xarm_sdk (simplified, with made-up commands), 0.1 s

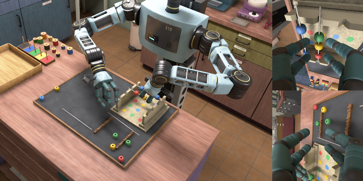R 546 39 128, 36 76 -54, 7 -60 -80, 28, tips 19 -22 131, 19 22 131, -19 22 131, -19 -22 131. L 383 132 116, -25 -32 -92, 97 0 -26, 28, tips 19 23 131, 19 -22 131, -19 -22 131, -19 22 131. Base. Camera 1174 576 949, -62 -41 -67, -61 79 8
right.set_servo_cartesian([546.5, 38.9, 128.4, -124.2, -15.8, -14.9])
right.set_gripper_position(215)
right.move_thumb(18.6, -22.1, 131.2)
right.move_index(18.6, 22.3, 130.9)
right.move_middle(-18.6, 22.2, 131.0)
right.move_ring(-18.6, -22.3, 130.9)
left.set_servo_cartesian([383.4, 131.9, 116.0, -164.2, 18.0, 94.8])
left.set_gripper_position(216)
left.move_thumb(18.5, 22.5, 131.0)
left.move_index(18.6, -22.1, 131.0)
left.move_middle(-18.6, -22.1, 130.9)
left.move_ring(-18.6, 21.8, 131.2)
base.move(0.0, 0.0, 0.0)

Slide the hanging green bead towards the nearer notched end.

right.set_servo_cartesian([559.8, 74.4, 116.3, -129.7, -27.6, -0.3])
right.set_gripper_position(219)
right.move_thumb(18.6, -22.3, 131.3)
right.move_index(18.6, 22.7, 131.0)
right.move_middle(-18.6, 22.6, 131.0)
right.move_ring(-18.6, -22.6, 131.0)
left.set_servo_cartesian([381.4, 119.4, 98.0, -163.8, 22.2, 96.4])
left.set_gripper_position(215)
left.move_thumb(18.5, 23.1, 131.4)
left.move_index(18.6, -22.7, 130.9)
left.move_middle(-18.6, -22.0, 130.8)
left.move_ring(-18.6, 22.4, 130.8)
